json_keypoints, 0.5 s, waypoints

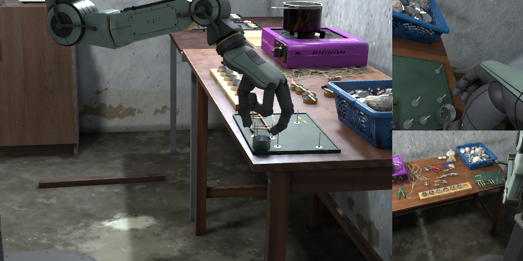R 535 -321 64, 0 0 -100, 70 -71 0, 52, tips 20 21 149, 31 91 150, 8 92 150, -13 49 79. Camera 128 -1586 480, 19 93 -31, 98 -20 1
{"arm": {"points": [534.9, -321.6, 184.0, 510.0, -295.8, 64.0, 560.1, -346.9, 64.0], "thumb": [19.7, 20.7, 148.8], "index": [30.7, 91.2, 149.7], "middle": [7.8, 91.7, 150.1], "ring": [-13.4, 48.7, 79.3]}}

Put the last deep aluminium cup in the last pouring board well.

{"arm": {"points": [535.3, -320.7, 158.0, 510.4, -295.0, 38.0, 560.4, -345.9, 38.0], "thumb": [19.9, 21.0, 148.7], "middle": [7.8, 91.7, 150.0], "ring": [-13.4, 48.6, 79.0]}}
